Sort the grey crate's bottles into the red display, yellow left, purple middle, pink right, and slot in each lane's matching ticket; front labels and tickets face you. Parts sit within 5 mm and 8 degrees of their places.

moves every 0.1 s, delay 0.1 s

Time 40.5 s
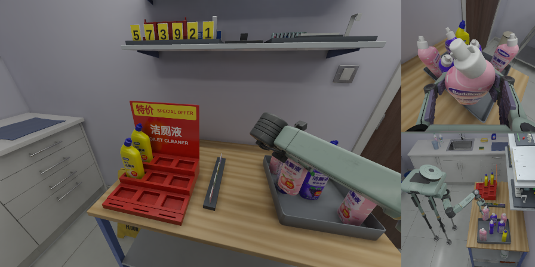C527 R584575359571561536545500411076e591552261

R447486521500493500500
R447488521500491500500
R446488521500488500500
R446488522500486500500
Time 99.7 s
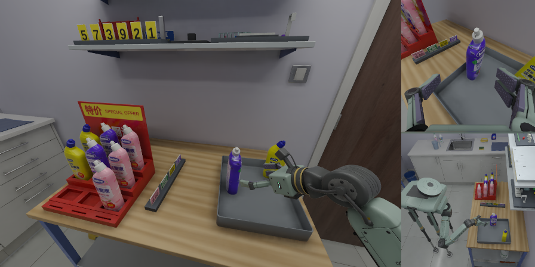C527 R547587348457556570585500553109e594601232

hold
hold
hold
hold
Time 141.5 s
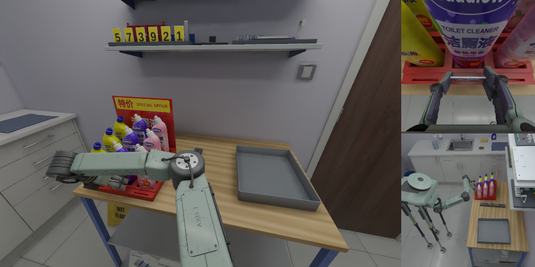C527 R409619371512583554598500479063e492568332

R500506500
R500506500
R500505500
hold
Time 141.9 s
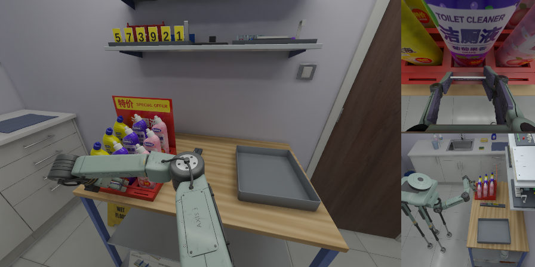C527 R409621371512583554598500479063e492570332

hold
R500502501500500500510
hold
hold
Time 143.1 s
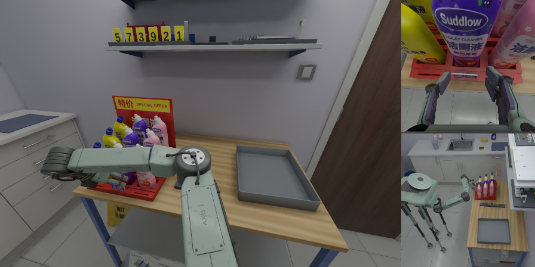C527 R411609367507582557599500486073e497563331

R529464485504482499500
R533466487504481500500e555491494
R538468491503481500500
R543470497503482501500
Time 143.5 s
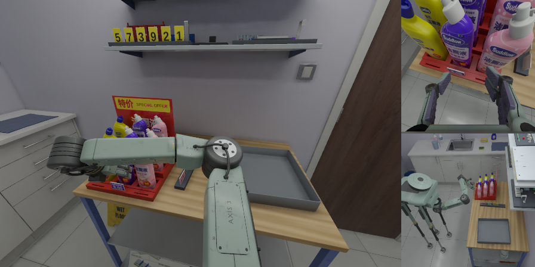C527 R423594360493578562599500512073e517556330

R547475504502483501500
R549480512502483500500
R549486520503482501500
R546491526503482502500
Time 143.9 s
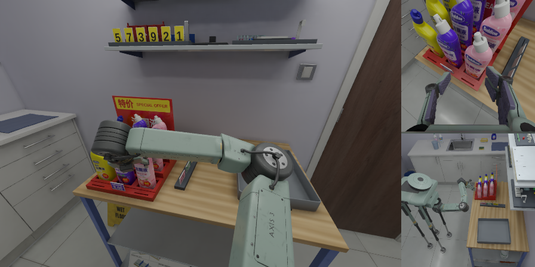C527 R441583361476576561593500536073e544558323

R544496533503482502500
R540499537503483502500
R537502542504485502500
R533504544504487502500e514532491
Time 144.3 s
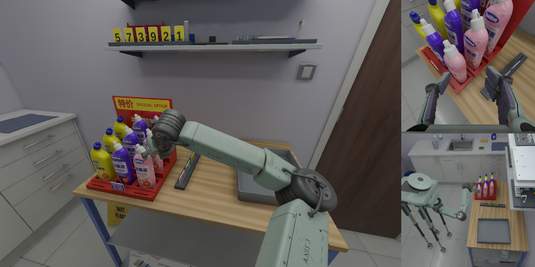C527 R459581374459572556581500559073e563571314

R530507546503490502500
R528509547502492502500
R527512547502492502500
R528515546503490502500
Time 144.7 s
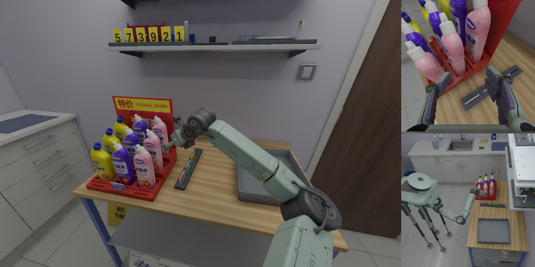C527 R472584393448569551571500571073e567583312

R528520544503487503500
R528524540503485503500
R528527536503483504500
R528530532503482504500
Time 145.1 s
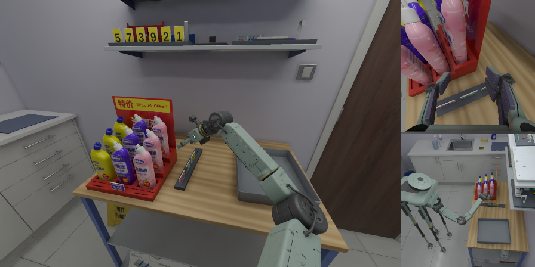C527 R483591411437565543557501582073e563590314

R527531529503482504500
R524528525503483503500
R520523520502486502500
R514516513502491501500
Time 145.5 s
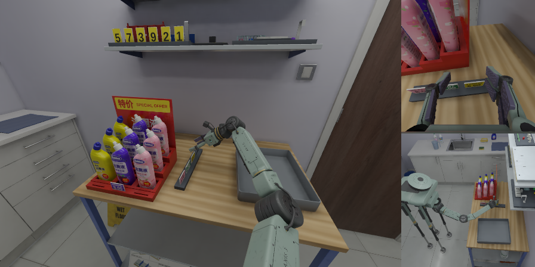C527 R493602422425560529537501593073e553593321

R507508506501496500500
R502502502
hold
hold
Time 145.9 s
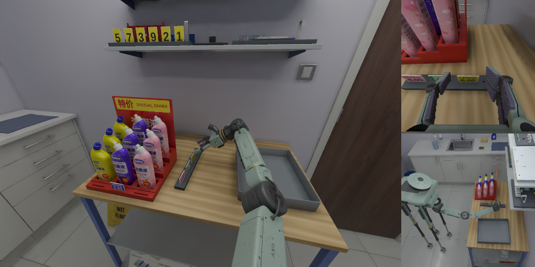C527 R498608426421558520525500597073e546590325

R496509501
R491518502
R487525503
R487524503
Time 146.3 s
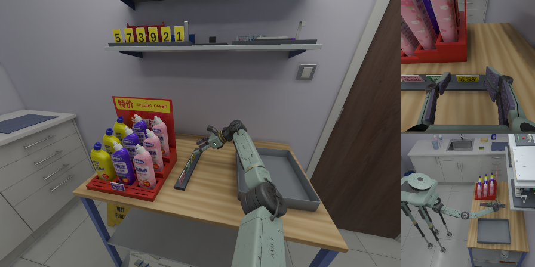C527 R497610426422558521525500597073e545592325

R489522503
R491518503
R493514502
R494512501
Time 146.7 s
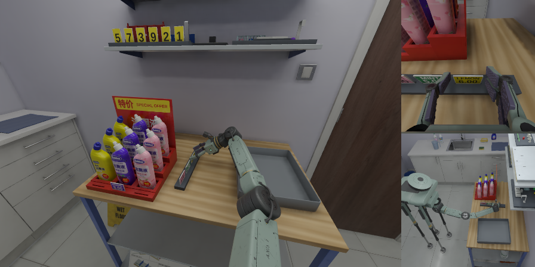C527 R491620428421558521525500597073e543596326

R497507501
hold
hold
R500500500500500500482
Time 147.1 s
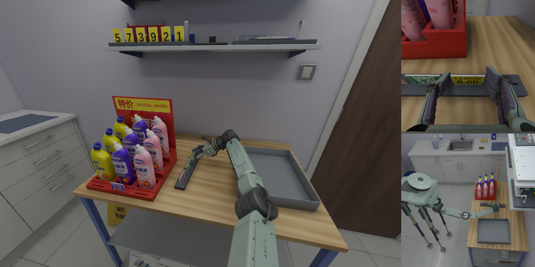C527 R490623428422558521525500597073e542598326

R500500500
hold
hold
hold
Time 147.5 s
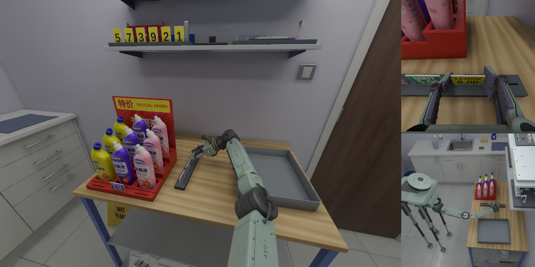C527 R490623428422558521525500597063e542598326

hold
hold
R500500500500500500490
hold
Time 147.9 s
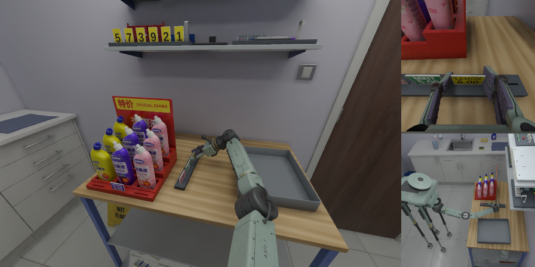C527 R490623428422558521525500597063e542598326

hold
hold
hold
R500491500
R499482499500501500500
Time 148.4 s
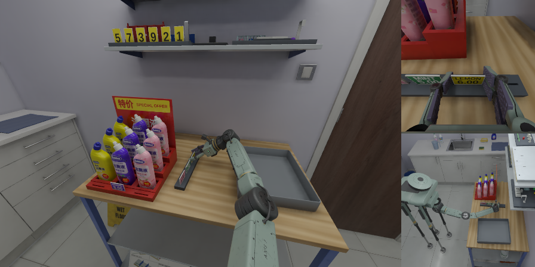C527 R490623428422558521526500597063e542598326

R496471497500502500500
R492466493500503500500
R487465484500506500500e523505488
R481468473500508500500
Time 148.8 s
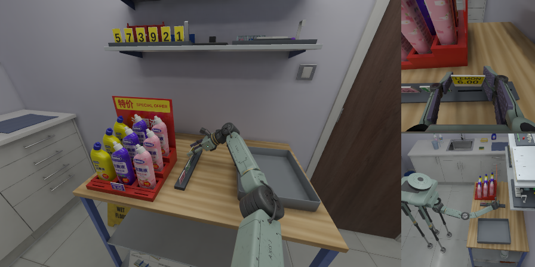C527 R488613427422559523528500596063e545595325

R480474461500510501500
R481478452500510501500
R482481446500510501500
R483483445499510501500
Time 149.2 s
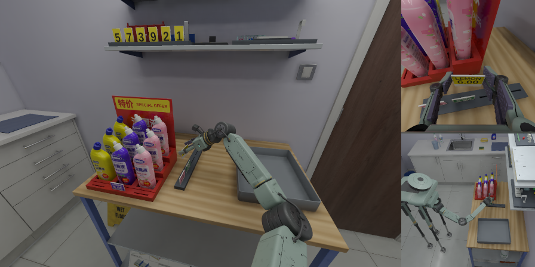C527 R481601412427559534542499591063e559600315

R482485445499510501500
R481487445499510500500e521500480
R477492447499511500500e514499486
R473496449499512500500e508494493
